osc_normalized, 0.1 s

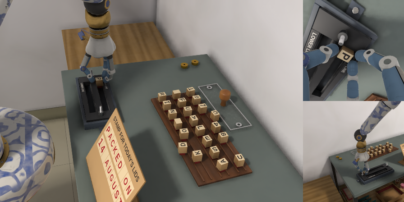R 403 354 844, 2 -1 -100, 100 3 2, 24, tips 0 -35 146, 10 6 147, -12 5 147. Base. Camera 270 -631 1499, 23 76 -61, 96 -27 3

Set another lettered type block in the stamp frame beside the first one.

[0.000, 0.000, 0.000, 0.000, 0.000, 0.000, 0.66, 0.000, 0.000, 0.000, 0.000, 0.000, 0.000, 0.002, 0.006, 0.000, 0.000, 0.000, 0.000]
